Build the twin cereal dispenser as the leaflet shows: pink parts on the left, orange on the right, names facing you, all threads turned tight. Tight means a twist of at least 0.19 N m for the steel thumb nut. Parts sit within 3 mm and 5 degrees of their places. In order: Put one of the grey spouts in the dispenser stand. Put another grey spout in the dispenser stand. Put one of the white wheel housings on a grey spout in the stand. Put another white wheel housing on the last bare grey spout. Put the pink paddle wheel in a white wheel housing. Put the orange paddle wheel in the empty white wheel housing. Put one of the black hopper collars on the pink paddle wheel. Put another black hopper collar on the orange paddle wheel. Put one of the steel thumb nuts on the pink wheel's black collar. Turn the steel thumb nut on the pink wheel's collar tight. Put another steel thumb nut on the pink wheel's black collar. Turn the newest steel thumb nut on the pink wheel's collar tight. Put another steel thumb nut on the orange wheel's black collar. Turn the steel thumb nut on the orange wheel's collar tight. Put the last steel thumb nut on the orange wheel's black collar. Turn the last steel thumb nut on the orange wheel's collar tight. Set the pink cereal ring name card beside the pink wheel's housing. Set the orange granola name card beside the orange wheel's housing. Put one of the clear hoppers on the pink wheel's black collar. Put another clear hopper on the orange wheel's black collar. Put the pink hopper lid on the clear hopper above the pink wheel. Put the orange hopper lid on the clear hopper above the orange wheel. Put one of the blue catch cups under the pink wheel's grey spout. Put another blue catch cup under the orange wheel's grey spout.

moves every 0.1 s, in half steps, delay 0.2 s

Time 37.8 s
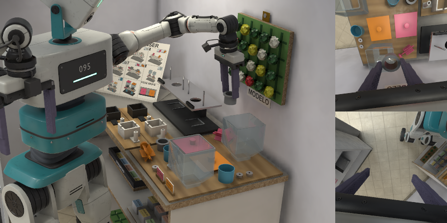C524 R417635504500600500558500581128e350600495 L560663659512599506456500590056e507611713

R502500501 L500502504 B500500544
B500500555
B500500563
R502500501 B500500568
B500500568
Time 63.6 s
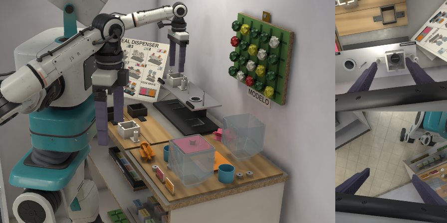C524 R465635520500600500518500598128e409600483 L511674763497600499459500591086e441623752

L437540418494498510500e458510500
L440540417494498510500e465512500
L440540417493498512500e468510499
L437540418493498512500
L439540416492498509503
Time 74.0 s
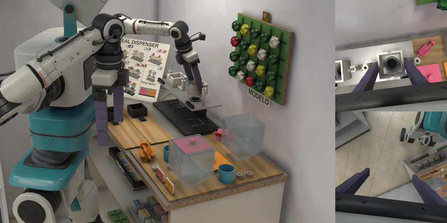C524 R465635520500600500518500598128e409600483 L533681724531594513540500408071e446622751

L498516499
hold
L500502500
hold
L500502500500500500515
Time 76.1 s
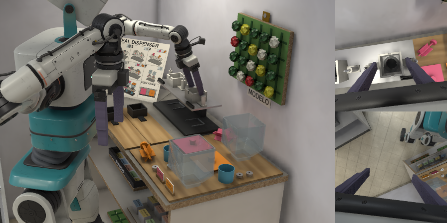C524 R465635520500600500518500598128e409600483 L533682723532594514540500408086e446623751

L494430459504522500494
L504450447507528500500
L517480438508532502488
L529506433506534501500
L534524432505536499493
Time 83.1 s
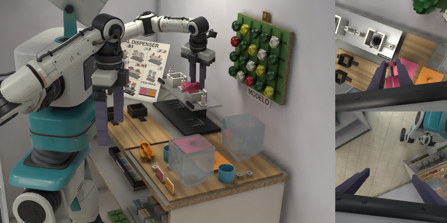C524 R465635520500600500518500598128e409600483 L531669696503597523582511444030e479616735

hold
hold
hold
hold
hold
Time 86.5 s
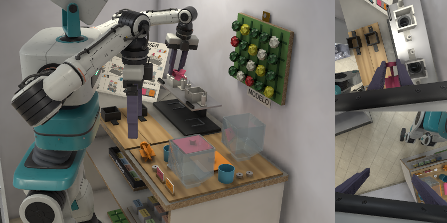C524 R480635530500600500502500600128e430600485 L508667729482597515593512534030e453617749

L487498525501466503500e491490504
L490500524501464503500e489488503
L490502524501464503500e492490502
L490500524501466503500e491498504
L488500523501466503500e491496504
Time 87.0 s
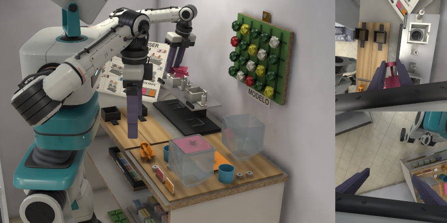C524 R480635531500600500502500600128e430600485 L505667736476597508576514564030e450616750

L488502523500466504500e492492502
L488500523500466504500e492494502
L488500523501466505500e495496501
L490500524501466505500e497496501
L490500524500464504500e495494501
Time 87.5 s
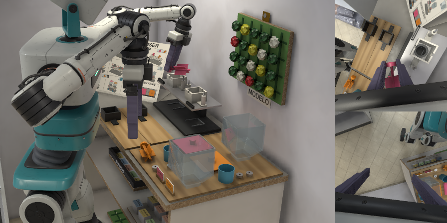C524 R480635530500600500502500600128e430600485 L502668743471596499549516585030e448614751

L491502523500464504500e495496501
L490502524500466504500e499498502
L490502524499466506500e497498501
L493504524499466506500e500500500
L493504524500466504500
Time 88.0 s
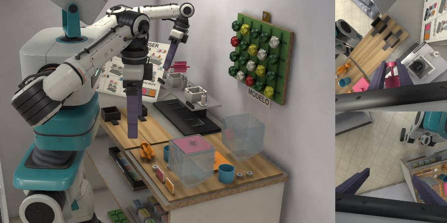C524 R480635531500600500502500600128e430600485 L499668750468594488517518597030e446613751

L493506526500466504500
L495510527499466506500
L499514529499466506500
L500518531498466503500
L501526526499472502500
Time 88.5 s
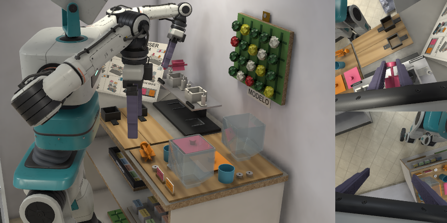C524 R480635531500600500502500600128e430600485 L497670757469592476483520596030e447614751

L501528517499482502500
L501518510500492500500
hold
L500500500500500500500
hold
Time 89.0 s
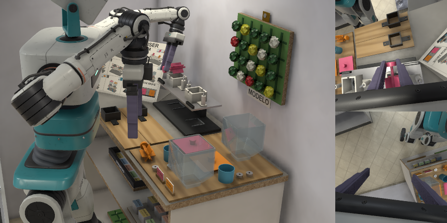C524 R480635531500600500502500600128e430600485 L498676763473591468461521590030e449616750

hold
L500508500
L501518498
L501522498
L500522500
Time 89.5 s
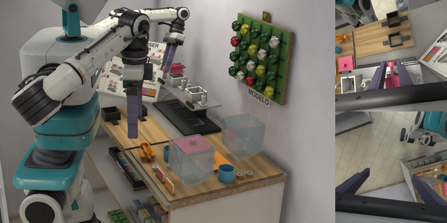C524 R480635530500600500502500600128e430600485 L498676763473591468461521590030e449616750

L500526500e504500500
L500528500
L500526500
L500526500
L500516500
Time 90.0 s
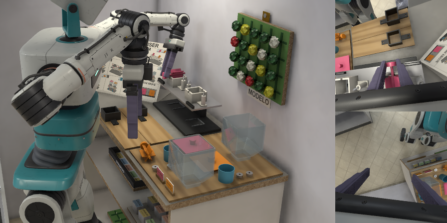C524 R480635531500600500502500600128e430600485 L498683762473591467461521590030e449617750

hold
hold
L500502500499500502510
hold
L500502500500500500500
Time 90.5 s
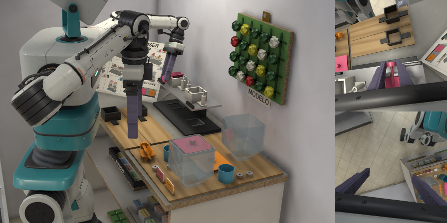C524 R480635530500600500502500600128e430600485 L498687762473591468461521590030e449618750

hold
hold
hold
hold
hold
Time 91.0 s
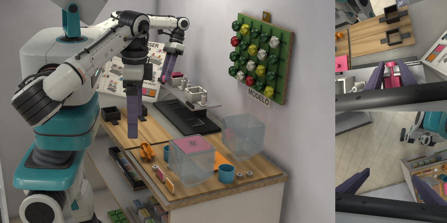C524 R480635531500600500502500600128e430600485 L498687762473590467461521590040e450618750

hold
L497478505
L496458507
L493448500501504498500
L491450488501510498500
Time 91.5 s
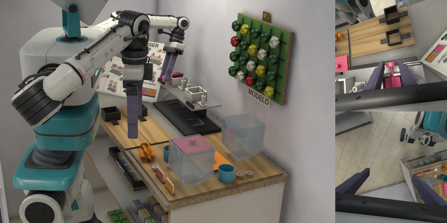C524 R480635531500600500502500600128e430600485 L497685763473590467461521590040e449618750

L489464461502520497500
L485478435506532494503
L484486425506536494500
L485488423504536493504
L487494422502536492500
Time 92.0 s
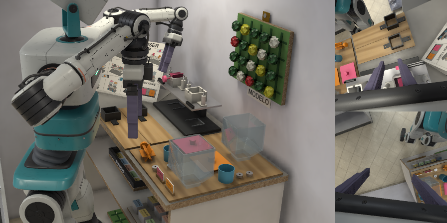C524 R480635531500600500502500600128e430600485 L495674755471592475477519595040e441617753

L487500422502536492500
L485508423501536494500
L485518423500536493503
L487526422500536493500
L489532421498536492500e504494498
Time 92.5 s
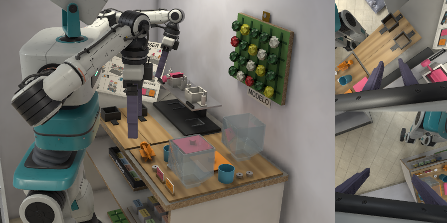C524 R480635530500600500502500600128e430600485 L491673734472596490513514598044e436618754

L489538421499536490500
L488542423499536490503
L488544423498536492500
L489542421498536492500
L489540421496536491500
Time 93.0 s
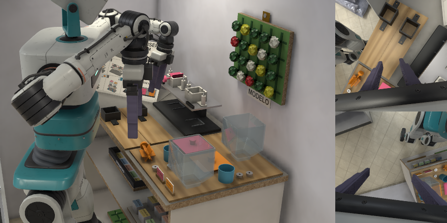C524 R480635530500600500502500600128e430600485 L487682713479598500547510588050e438618754

L489538421496536491500e541486487
L488534423496536491500e549486481
L489532421496536491500
L488532420494536491500
L489530418494536491500
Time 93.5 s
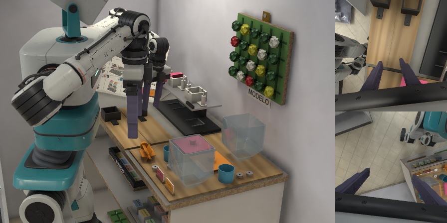C524 R480635531500600500502500600128e430600485 L484693691488599504575506566050e450615750

L489530418494536491500
L489528421492534493500e565500455
L491522434492530493500
L493518449494522494500
L495510469497512498500
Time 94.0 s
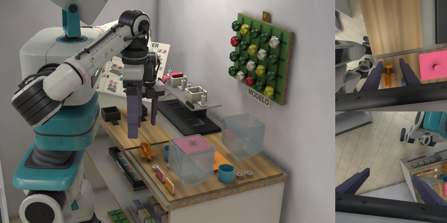C524 R480635530500600500502500600128e430600485 L480702668497600502593502536050e469615738

hold
hold
hold
hold
L502518501
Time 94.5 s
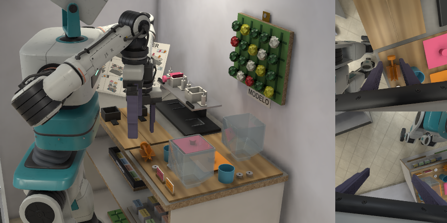C524 R480635530500600500502500600128e430600485 L479704661500600500597500525050e475616733

L501536503
L501544503501500498500
L502546501
L500542500
L500538500
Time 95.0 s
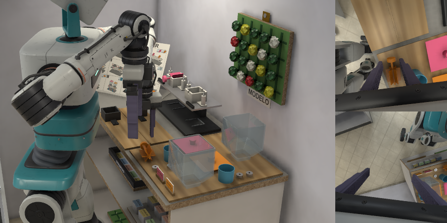C524 R480635531500600500502500600128e430600485 L479711662500600500597500525050e476619733

L502534501
L500530500e506510494
L500518500
hold
hold
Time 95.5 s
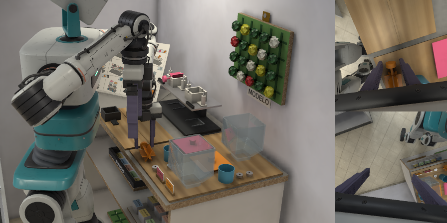C524 R480635531500600500502500600128e430600485 L480721662500600500597500525050e478625731

L500500500498500499460
L500500500498500499460
L500500500500500500460
L500500500502500501462
hold
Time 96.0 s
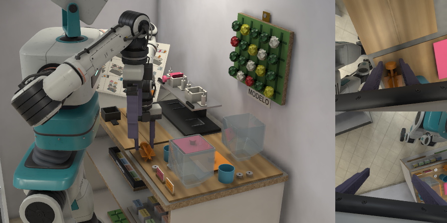C524 R480635531500600500502500600128e430600485 L480722662501600500597499525038e478625731

hold
hold
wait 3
L502476504500496500500
L506450509500490500500
L511428516500480500500
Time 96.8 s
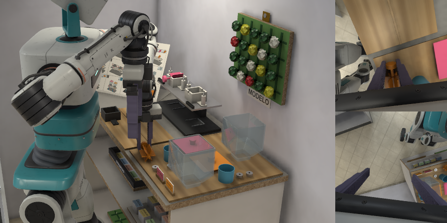C524 R480635530500600500502500600128e430600485 L479721662500600500597500526030e478625731

L517414526500470500500
L519406530500466500500
L519406530499466502500e457456525
L522406530501466503500
L522406530502464501500
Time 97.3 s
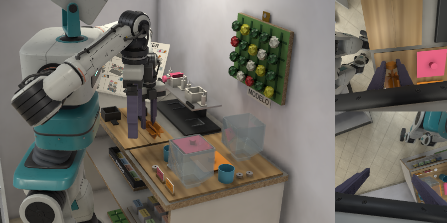C524 R480635531500600500502500600128e430600485 L484699668501600500587499548030e469616739

L521412531502466501500
L523420532502466501500
L524432533500466500500
L525446536500466500500
L526462539502466501500
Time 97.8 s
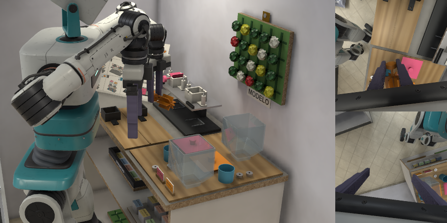C524 R480635531500600500502500600128e430600485 L490675676500600500567500574030e459607744

L528472543502466501500
L530482544500464500500e480498509
L530490544501464498500
L530498546501466498500
L530502546500466500500
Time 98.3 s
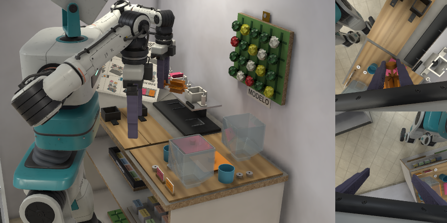C524 R480635531500600500502500600128e430600485 L497666688500600499538501593030e453606747

L531506545500466500500
L531508545503466499500
L531510545503464499500
L531514545500464500500
L531518545498466499500
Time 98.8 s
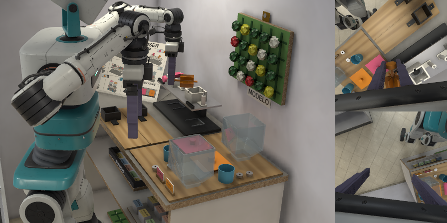C524 R480635531500600500502500600128e430600485 L506667700499600500505500600030e450609749

L531520545501466498500
L530522544501466498500
L528524543501466498500
L523528535501474498500e500502500
L516528524500482500500e500500500
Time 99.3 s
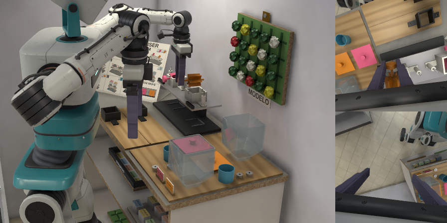C524 R480635530500600500502500600128e430600485 L515673713499600499471500596030e450611749

L507516511
L503506502501498498500
hold
hold
L498508499
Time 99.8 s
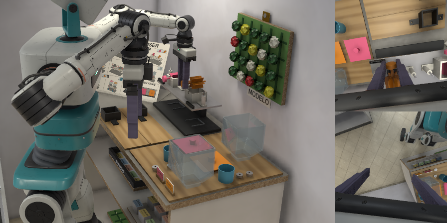C524 R480635531500600500502500600128e430600485 L518678717500600500460500592030e450612749

L497518501
L499522502
L500522500
L500524500
L500528500
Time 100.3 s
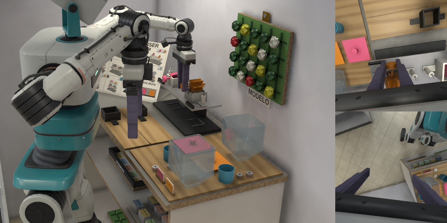C524 R480635531500600500502500600128e430600485 L518681717500600500460500592030e450613750

L500528500
L500526500
L500516500
L500504500
hold
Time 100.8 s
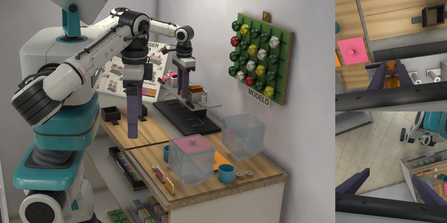C524 R480635531500600500502500600128e430600485 L518689717500600500460500592030e450615750

hold
L500500500500500500514
hold
hold
hold
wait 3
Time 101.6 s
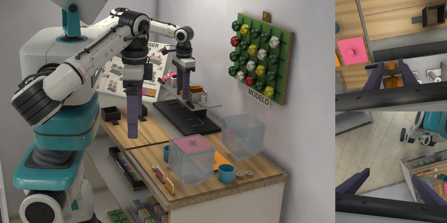C524 R480635530500600500502500600128e430600485 L518689717500600500460500592044e450615750

hold
hold
hold
L500480500
L500460500
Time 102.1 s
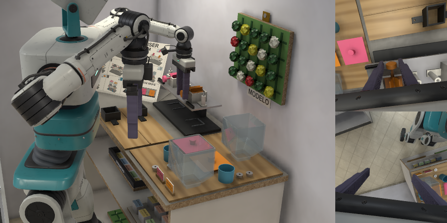C524 R480635530500600500502500600128e430600485 L518689717500600500460500592044e450615750

L498450499
L496450502500500500505
L480452514
L458464526500500500517
L440500538
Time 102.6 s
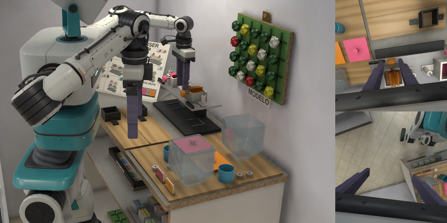C524 R480635530500600500502500600128e430600485 L517677718501600500460500592044e449613750

L428534545501498503511
L424552548
L425556546500500500511
L425556546500500500500
L425554546499500502506e416544496
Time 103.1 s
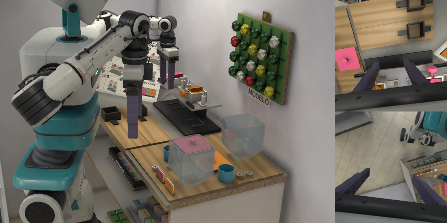C524 R480635531500600500502500600128e430600485 L499683729500600500460500592082e431620755

L428556545e419546491
L429556544502498501504e418538485
L428556545502498501500e421530480
L433552541e427524477
L447542533e442518479
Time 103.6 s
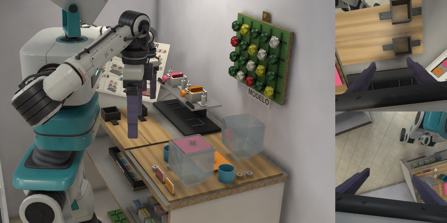C524 R480635531500600500502500600128e430600485 L478698742500600500459500591093e406632754

L462530524
L480516514
hold
L500500500
hold
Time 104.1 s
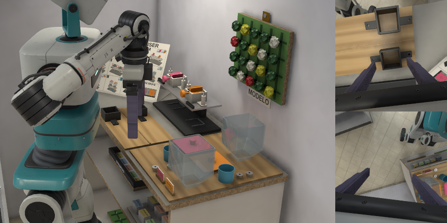C524 R480635530500600500502500600128e430600485 L468707749500600500459500591093e392636750

L500502500
L500518500
L501536498500498500500
L499544497
L500544500e506504501
L500540500
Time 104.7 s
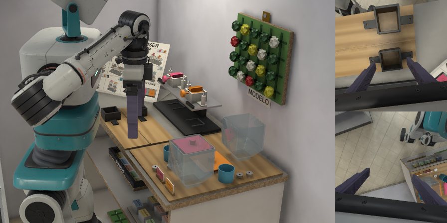C524 R480635530500600500502500600128e430600485 L468711749500600500458500591093e393636750

L500532500
L500518500
L500506500
hold
L498500499500500500460
